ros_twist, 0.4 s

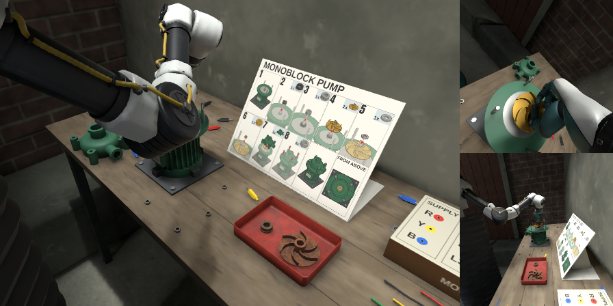R 494 -378 200, -1 -1 -100, 60 80 -1, 3, tips 18 34 106, 19 59 108, 7 44 74, -10 40 66, -21 39 60. Base. Camera -315 -439 592, 82 -9 -57, -12 -99 -1

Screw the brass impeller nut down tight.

twist: {linear: {x: 0.002, y: 0.002, z: 0.000}, angular: {x: -0.01, y: 0.00, z: 0.41}}
gripper: {position: 0.000}
thumb: {thumb_x: 0.001, thumb_y: 0.008, thumb_z: -0.007}
index: {index_x: 0.000, index_y: -0.011, index_z: -0.008}
middle: {middle_x: 0.000, middle_y: 0.002, middle_z: -0.007}
ring: {ring_x: 0.000, ring_y: 0.001, ring_z: -0.007}
little: {little_x: 0.001, little_y: 0.000, little_z: -0.008}
cmd_vel: {linear: {x: 0.000, y: 0.000}, angular: {z: 0.000}}
